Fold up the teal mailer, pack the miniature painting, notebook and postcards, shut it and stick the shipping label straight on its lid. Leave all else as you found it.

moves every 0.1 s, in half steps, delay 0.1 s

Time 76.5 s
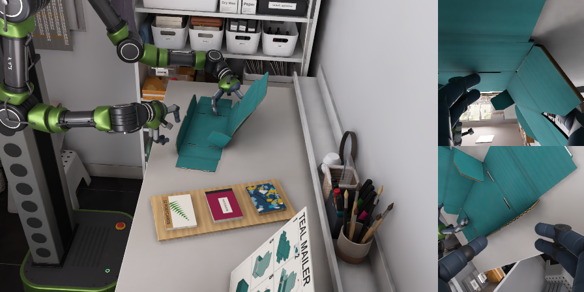C537 R470708553539580546446561442059t500461637i512538638m488538639e354681532 L522724613499557418599488491082t500550646i512451647m488451646e422675645

R522556529
R540564534494494500500
R554550530487486500500
R573526530476474500500 Li500496501
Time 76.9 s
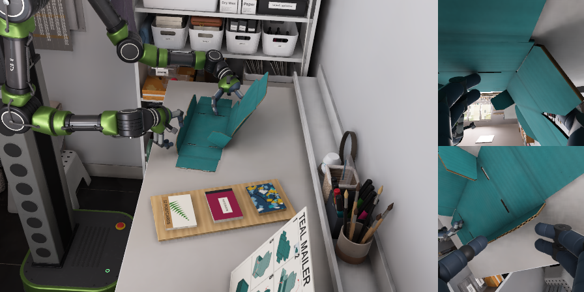C537 R475717558538580546447559440059t500461637i512538638m488538639e357682530 L522724613499557418599488491082t500550646i512452647m488451646e422675645

R582508535466462497500 L494516492500498494500
R586502545458452494500
R581506555456446495500
R558516568456446504500
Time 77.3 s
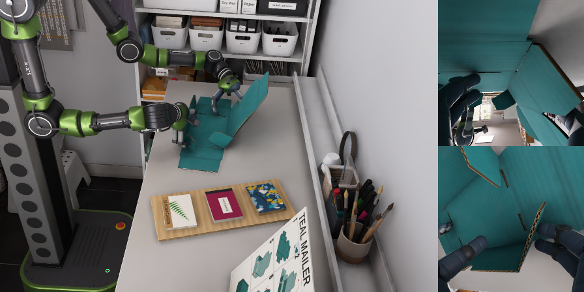C537 R488719564531588536464546419060t500461637i512539638m488538639e376684528 L522724612499557418599488491082t500550646i512451647m488451646e422675645

R530524582459450517500
R496530588464458526500 Li500496500
R474528583471466527500
R471518556482480518500
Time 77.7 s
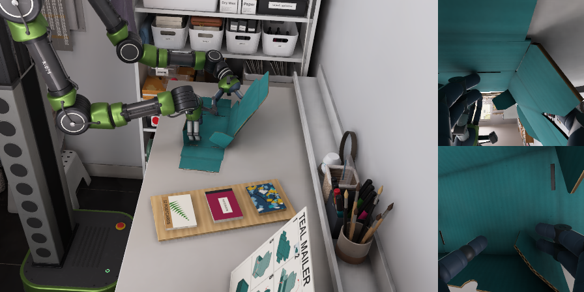C537 R492724577513597520487522403060t500461637i512538638m488539639e397682531 L522724612500557418599488491082t500550646i512451647m488451646e422675645

R481508527491490511500m500498499
Rm500497499 Li500496501
R500500494503502500500
R517496470509510489500 L493516495
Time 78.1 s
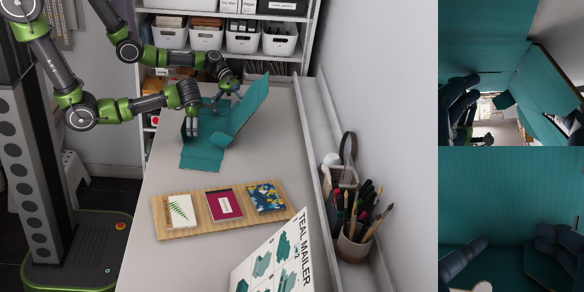C537 R489726583506599515493515401060t500461637i512538638m488538638e402681534 L522724612500557418599488492082t500550646i512451646m488451646e422675645

R530492440520520480500
R522486415533532474500
R509476408542540475500
R489454425536538480500m500501500
